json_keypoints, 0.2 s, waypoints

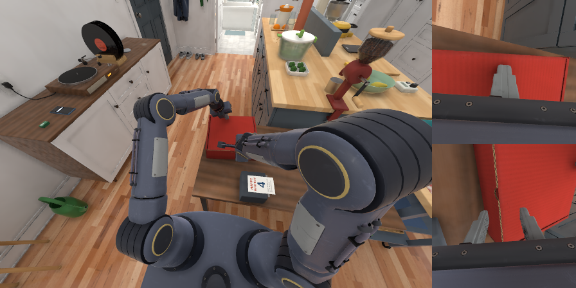R 458 -36 123, 53 7 -84, 84 10 54, 48. L 699 44 101, 38 -35 -85, 5 -92 40, 0. Base. Camera 47 12 688, 60 9 -80, 15 -99 0
{"right": {"points": [393.7, -44.0, 224.0, 429.4, -39.3, 104.6, 486.4, -32.5, 141.3]}, "left": {"points": [653.5, 86.2, 203.9, 700.0, 35.0, 105.3, 699.0, 53.3, 97.3]}, "base": [0.0, 0.0, 0.000]}

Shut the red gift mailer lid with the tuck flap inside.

{"right": {"points": [387.0, -51.7, 233.2, 424.3, -44.8, 114.4, 480.2, -35.1, 152.0]}, "left": {"points": [646.9, 82.2, 201.3, 692.7, 29.9, 102.9, 691.4, 50.4, 94.0]}}
